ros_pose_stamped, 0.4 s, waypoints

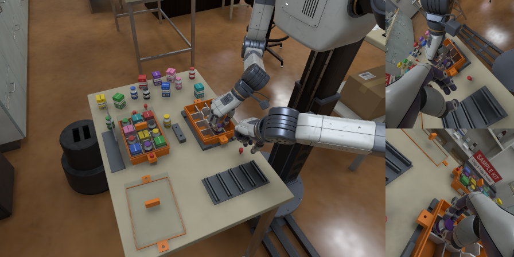R 387 13 68, 7 -10 -99, 100 -3 8, 14, tips 15 30 124, 24 59 125, 6 60 125, -10 42 56, -22 42 51. L 388 200 153, 0 0 -100, 9 100 0, 16, tips 15 -32 125, 24 -62 126, 6 -62 125, -10 -40 66, -21 -39 59. Base. Camera 769 579 761, -30 -62 -72, -90 43 0
right_pose: {position: {x: 0.3873, y: 0.0129, z: 0.0677}, orientation: {x: 0.719, y: 0.692, z: -0.008, w: 0.062}}
right_gripper: {position: 0.0144}
right_thumb: {thumb_x: 0.0152, thumb_y: 0.0300, thumb_z: 0.1238}
right_index: {index_x: 0.0237, index_y: 0.0591, index_z: 0.1252}
right_middle: {middle_x: 0.0058, middle_y: 0.0596, middle_z: 0.1250}
right_ring: {ring_x: -0.0104, ring_y: 0.0425, ring_z: 0.0560}
right_little: {little_x: -0.0220, little_y: 0.0416, little_z: 0.0510}
left_pose: {position: {x: 0.3883, y: 0.1995, z: 0.1532}, orientation: {x: -0.046, y: -0.999, z: 0.000, w: 0.002}}
left_gripper: {position: 0.0156}
left_thumb: {thumb_x: 0.0152, thumb_y: -0.0317, thumb_z: 0.1247}
left_index: {index_x: 0.0239, index_y: -0.0624, index_z: 0.1255}
left_middle: {middle_x: 0.0062, middle_y: -0.0623, middle_z: 0.1253}
left_ring: {ring_x: -0.0098, ring_y: -0.0405, ring_z: 0.0659}
left_little: {little_x: -0.0210, little_y: -0.0387, little_z: 0.0593}
base: {forward: 0.0000, left: 0.0000, turn_left: 0.000}

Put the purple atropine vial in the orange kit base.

right_pose: {position: {x: 0.3868, y: 0.0124, z: 0.0627}, orientation: {x: 0.719, y: 0.692, z: -0.008, w: 0.061}}
right_gripper: {position: 0.0004}
right_thumb: {thumb_x: 0.0162, thumb_y: 0.0427, thumb_z: 0.1199}
right_index: {index_x: 0.0230, index_y: 0.0524, index_z: 0.1235}
right_middle: {middle_x: 0.0056, middle_y: 0.0531, middle_z: 0.1223}
right_ring: {ring_x: -0.0107, ring_y: 0.0428, ring_z: 0.0559}
right_little: {little_x: -0.0215, little_y: 0.0416, little_z: 0.0508}
left_pose: {position: {x: 0.3875, y: 0.1990, z: 0.1532}, orientation: {x: -0.047, y: -0.999, z: 0.005, w: 0.003}}
left_gripper: {position: 0.0159}
left_thumb: {thumb_x: 0.0152, thumb_y: -0.0318, thumb_z: 0.1247}
left_index: {index_x: 0.0238, index_y: -0.0626, index_z: 0.1253}
left_middle: {middle_x: 0.0061, middle_y: -0.0627, middle_z: 0.1252}
left_ring: {ring_x: -0.0099, ring_y: -0.0406, ring_z: 0.0652}
left_little: {little_x: -0.0207, little_y: -0.0387, little_z: 0.0593}
base: {forward: 0.0000, left: -0.0003, turn_left: 0.000}
